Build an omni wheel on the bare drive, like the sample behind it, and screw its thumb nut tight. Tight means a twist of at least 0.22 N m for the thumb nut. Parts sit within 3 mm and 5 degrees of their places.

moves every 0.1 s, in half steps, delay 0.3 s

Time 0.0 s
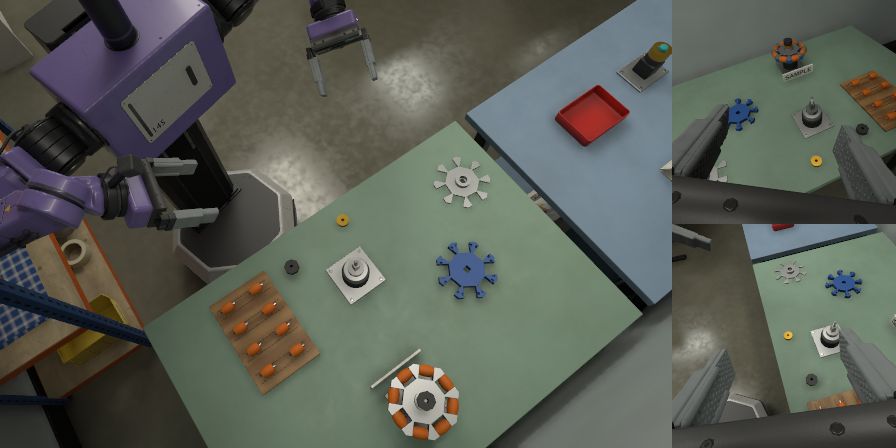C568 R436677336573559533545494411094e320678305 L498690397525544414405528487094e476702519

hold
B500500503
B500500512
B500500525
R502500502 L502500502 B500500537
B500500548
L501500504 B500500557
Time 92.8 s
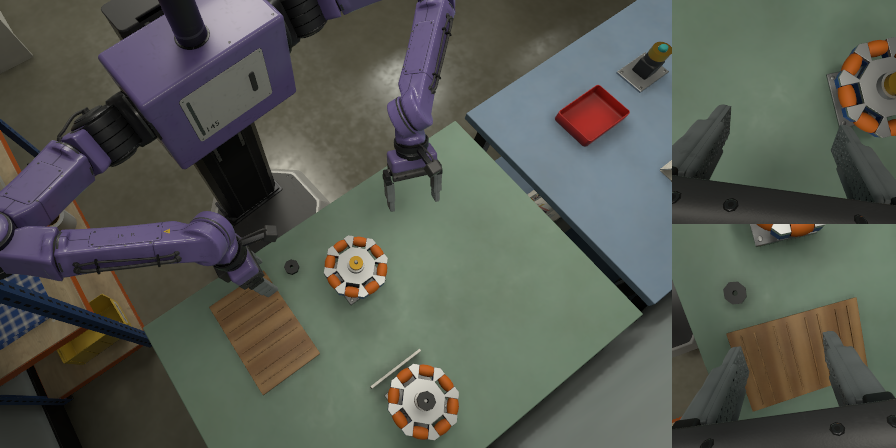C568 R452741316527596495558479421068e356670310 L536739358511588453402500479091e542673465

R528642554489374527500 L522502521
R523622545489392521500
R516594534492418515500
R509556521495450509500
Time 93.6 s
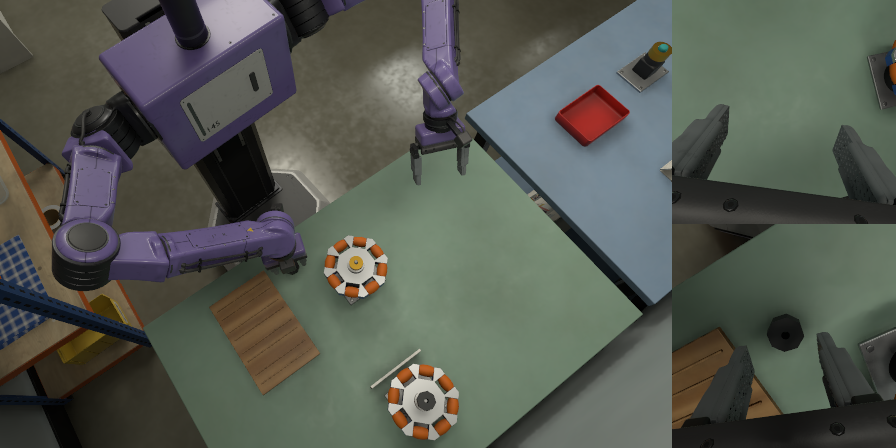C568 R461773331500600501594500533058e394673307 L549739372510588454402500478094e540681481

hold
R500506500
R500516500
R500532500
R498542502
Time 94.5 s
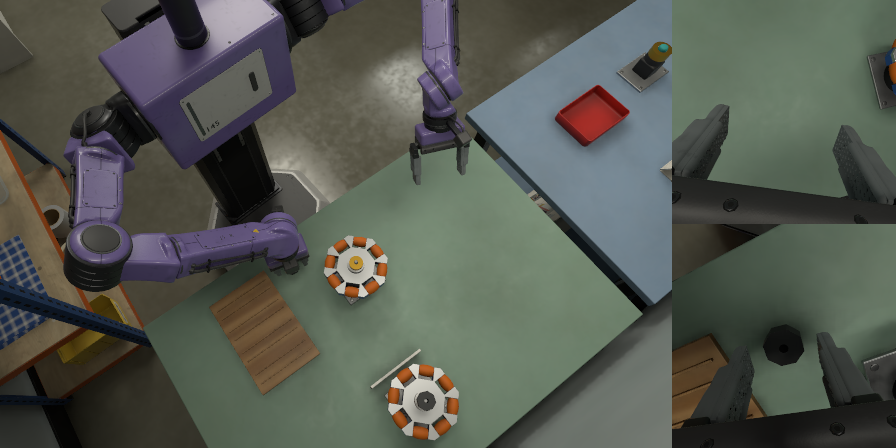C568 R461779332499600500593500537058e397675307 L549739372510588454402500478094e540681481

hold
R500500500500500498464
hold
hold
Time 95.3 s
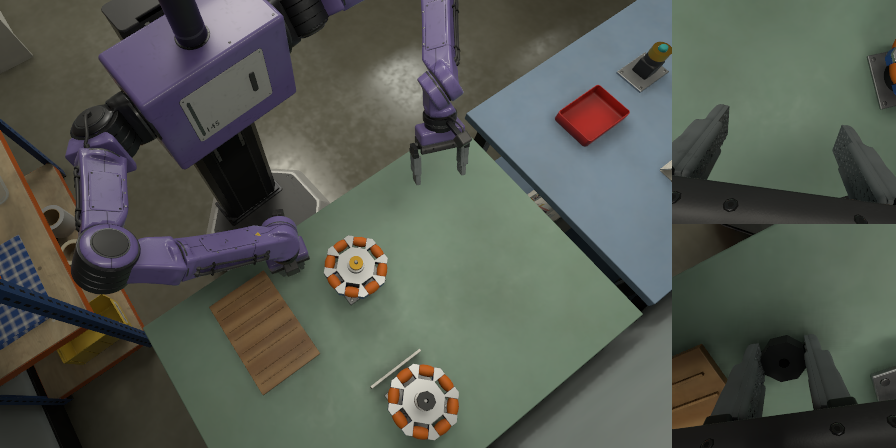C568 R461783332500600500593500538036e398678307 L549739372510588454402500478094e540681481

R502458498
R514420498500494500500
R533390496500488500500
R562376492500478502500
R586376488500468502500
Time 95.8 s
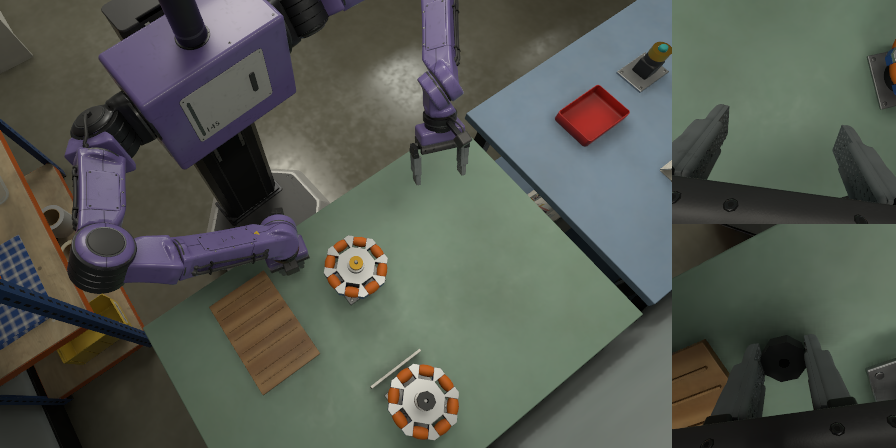C568 R461779332501600500593499538036e397677307 L549739372510588454402500478094e540681481

R609384485500460502500
R623396485500454500500
R633424484500450500500
R635458484500450498500
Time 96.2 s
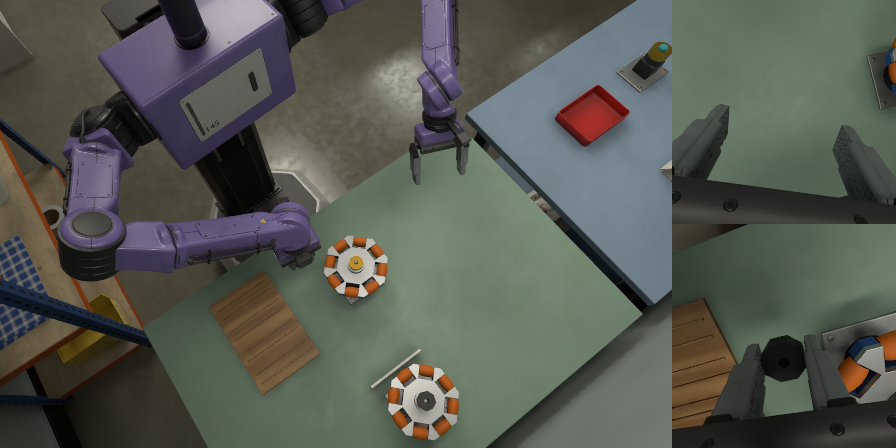C568 R471760331500600500587500549036e398668309 L549739372510588454402500478094e540681481

R617494486500456498500
R590516489500466498500
R553520493 L500500500
R527514495
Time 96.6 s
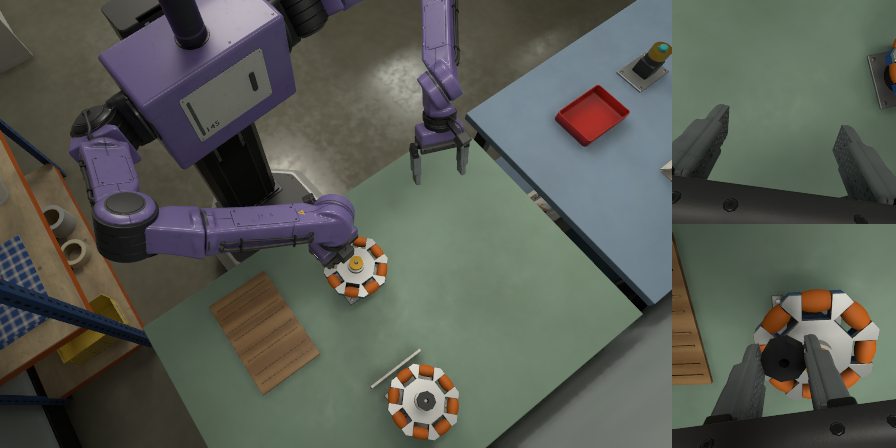C568 R491749328499600500571500570036e411666316 L549739372510588454402500478094e540681480

hold
hold
hold
hold
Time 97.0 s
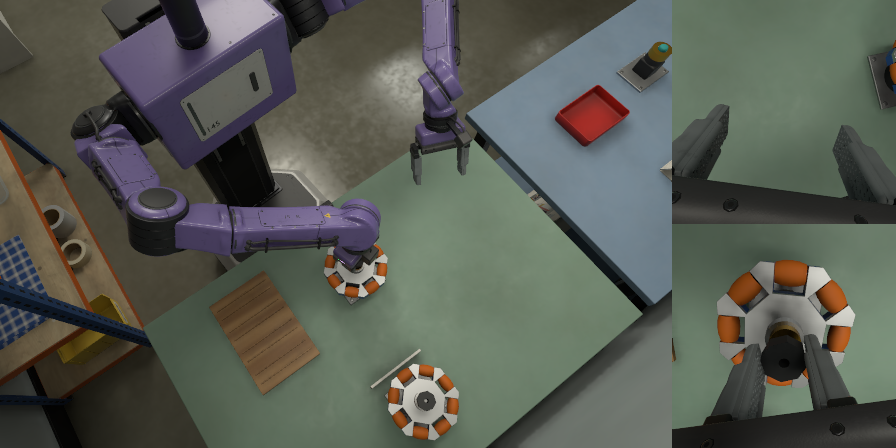C568 R501751327500600500563500578036e421671320 L549739372510588454402500478094e540681481

R498502500
R498504502
R498506502
R498510502
R500510502
R500510500
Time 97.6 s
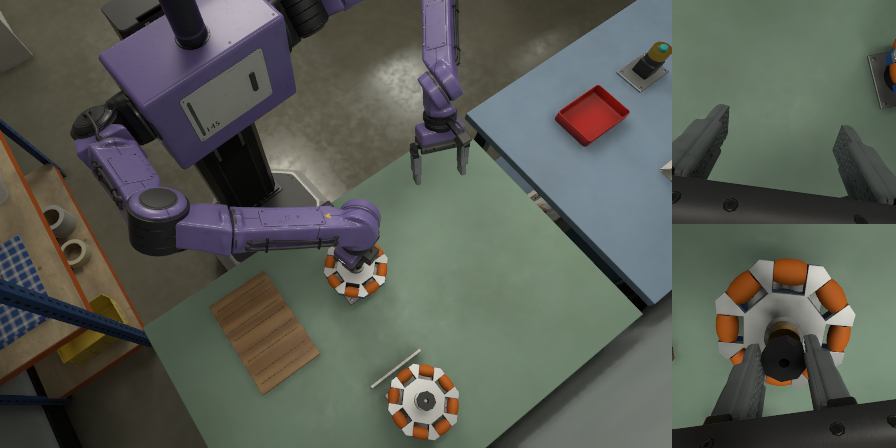C568 R501752327500600500563500578036e421671320 L549739372510588454402500478094e540681481

R500508500
hold
hold
hold
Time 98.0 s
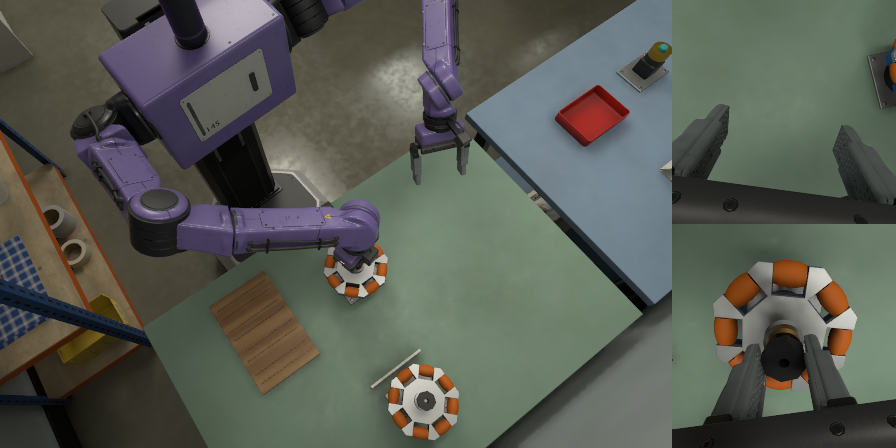C568 R501753327500600500563500578036e421672320 L549739372510588454402500478094e540681481

R500500500500546498500
R500502500500594498500
R500502500500634498500
R500502500500648500500
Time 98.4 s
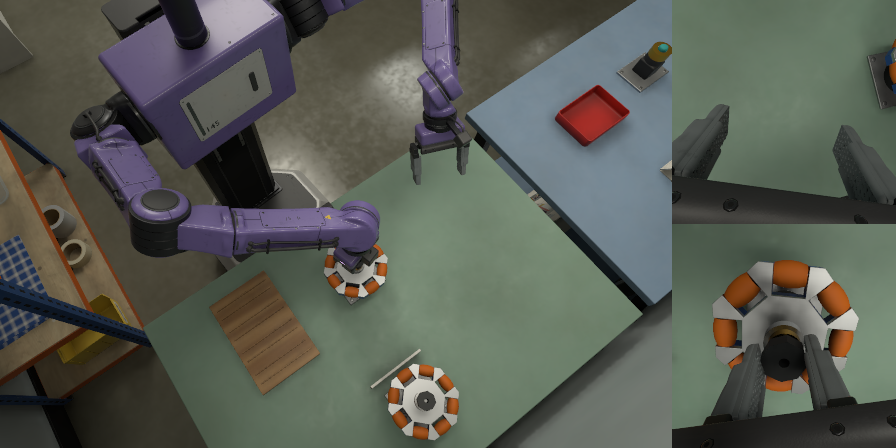C568 R501754327500600500563500578036e421672320 L549739372510588454402500478094e540681481

R500502500500652500500
R500502500500654500500
R500502500500654500500e503490506
R500502500500656500500
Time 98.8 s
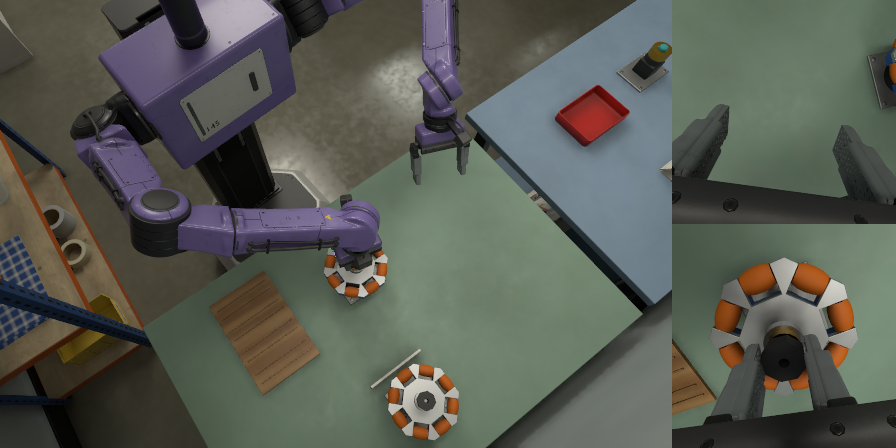C568 R501754327500600500596500529036e421672320 L549739372510588454402500478094e540681481

R500502500498654500500
R500502498500656500500
R500502498500654500500
R500502498500656500500
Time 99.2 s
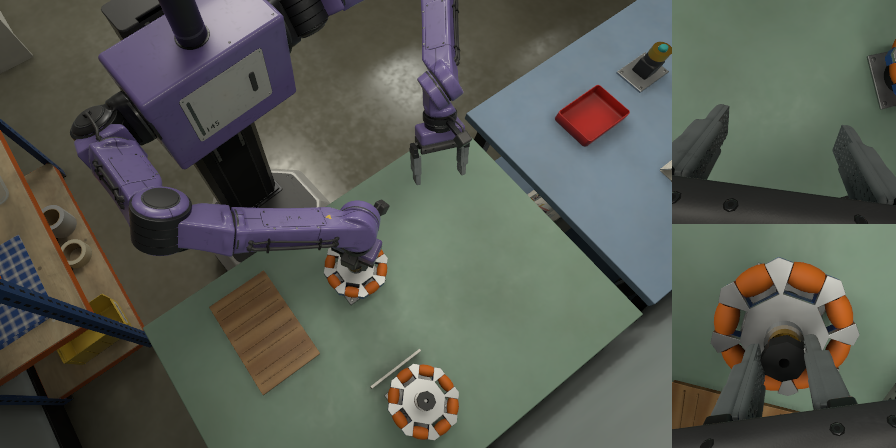C568 R501754327500600500585500448036e422671321 L549739372510588454402500478094e540681481

R500502498500656500500
R500502498500656500500
R500502498500654500500
R500502498500654500500
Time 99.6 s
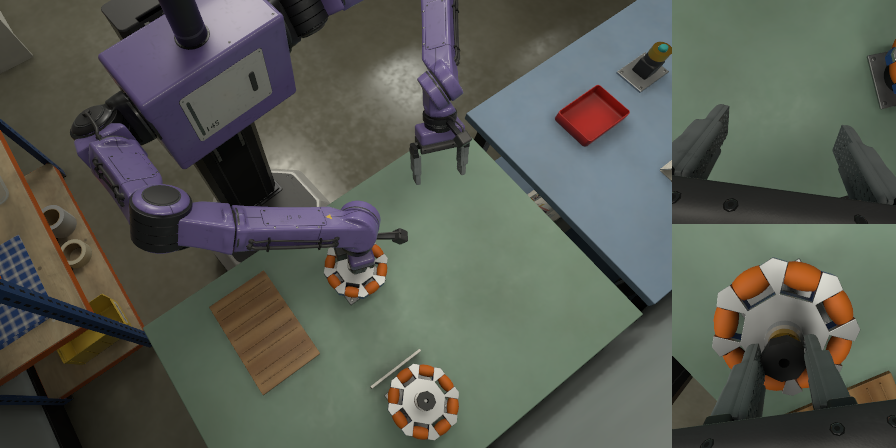C568 R501754327500600500516500401036e422671321 L549739372510588454402500478094e540681481

R498502498500654500500e505488509
R498502498500656500500
R498502500500656500500
R498502500500656500500
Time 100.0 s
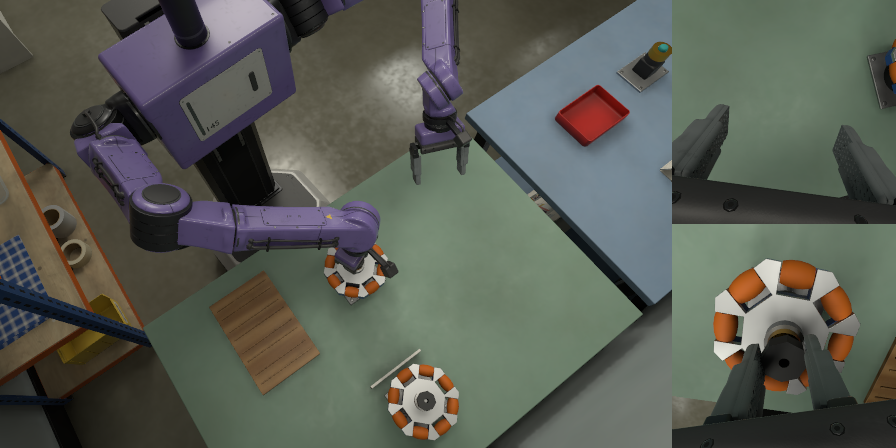C568 R501754327500600500436500423036e422670321 L549739372510588454402500478094e540681481

R498502500500654500500
R498502500502654500500
R498502500502654500500
R498502500500656500500
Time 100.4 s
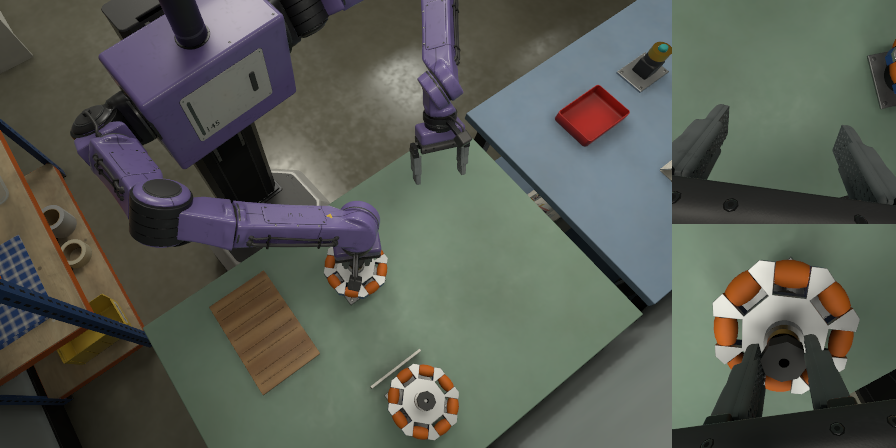C568 R501754327500600500400500498036e422668323 L549739372510588454402500478094e540681481

R498502500500656500500
R500502500500648500500e505488511
R500502500500608500500
hold
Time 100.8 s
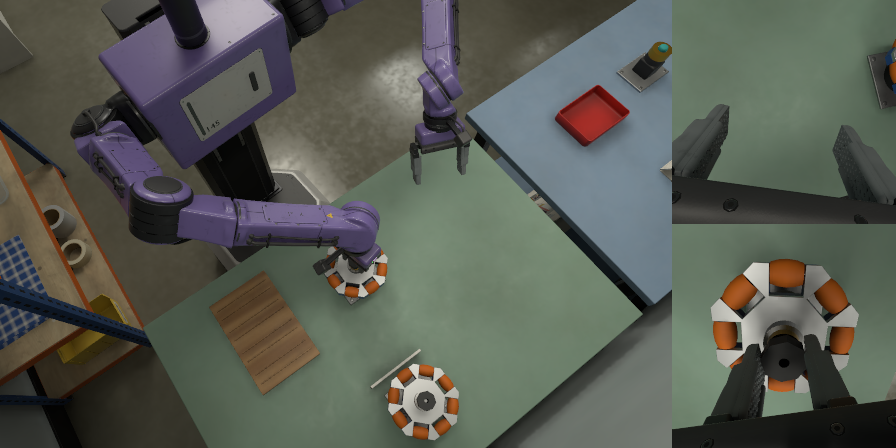C568 R501754327500600500433500574036e423667323 L549739372510588454402500478094e540681481

hold
hold
hold
hold
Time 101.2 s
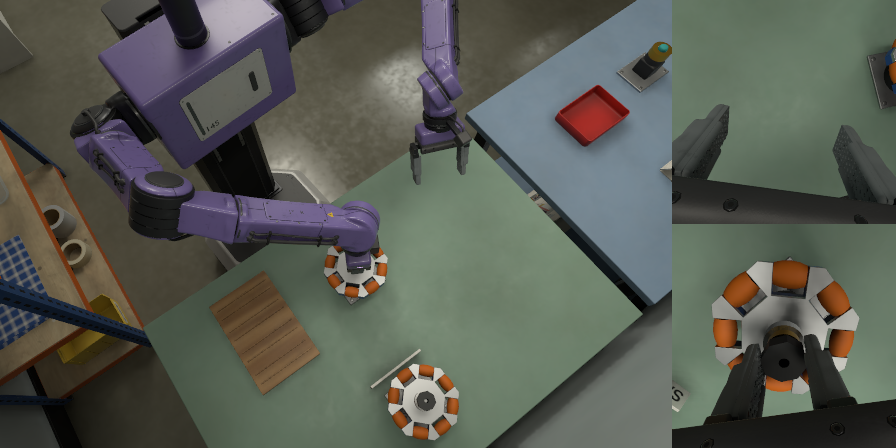C568 R501754327500600500492500600036e424666325 L549739372510588454402500478094e540681481

R500502500500452500510
R500502500500402500500
R500502500500362500500
R500500500500348500500
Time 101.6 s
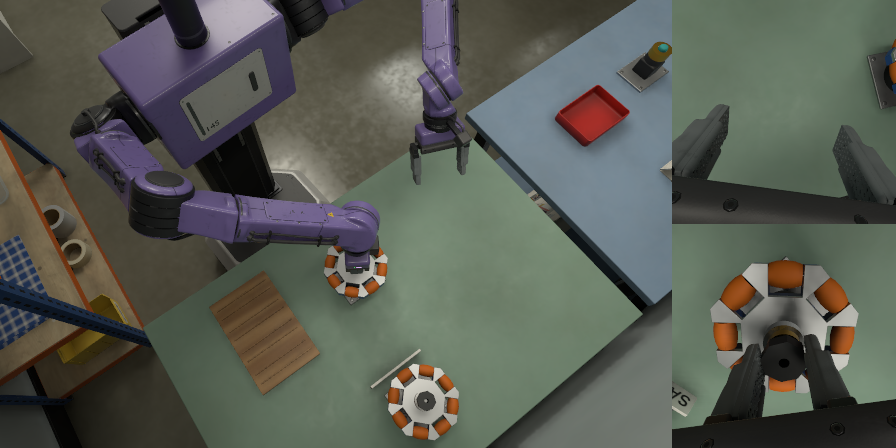C568 R501754327500600500496500600036e424666325 L549739372510588454402500478094e540681481

R500500500500344500500
R500498500500342500500
R500498500500342500500e499506496
R500500498500342500500
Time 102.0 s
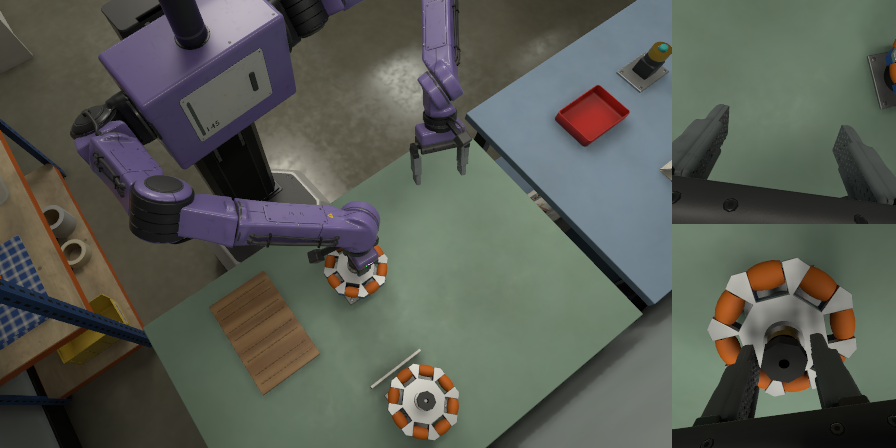C568 R501755327500600500439500579046e423668323 L549739372510588454402500478094e540681481

R500500500500342500500
R500500500500342500500
R500500500500342500500
R500500500500340500500
